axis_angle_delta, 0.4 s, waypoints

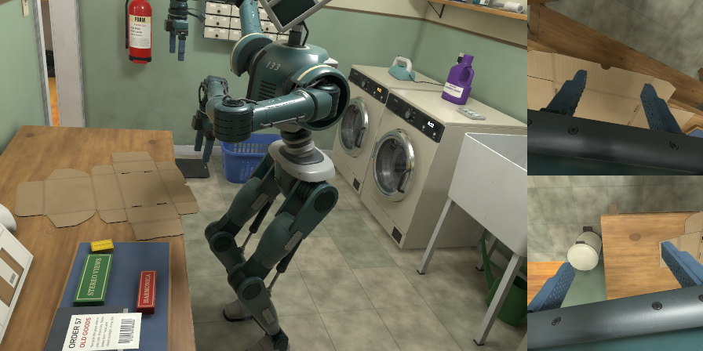R 286 -386 1125, 0 0 -100, 0 100 0, 110. L 308 29 918, 12 0 -99, 0 100 0, 69. Base. Camera 704 1148 1463, -43 -78 -45, -90 42 14

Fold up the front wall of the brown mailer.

right position: 0.0 0.0 0.1
left position: -2.1 1.2 -1.8; rotation: 0.07 -0.93 -0.36 1.3; gripper: 1.1
base: 0.0 0.0 0.0
